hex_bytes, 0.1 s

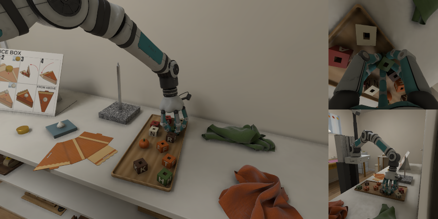R 74 402 617, 19 97 -14, -33 -7 -94, 31, tips 0 -20 146, 25 -8 147, 16 22 147, -14 18 146, -24 -7 147. Base. Camera 431, 3 45 89, 100 -7 0

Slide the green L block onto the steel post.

800800800800800800E57800800800800800800800800800800800800800800800800800800
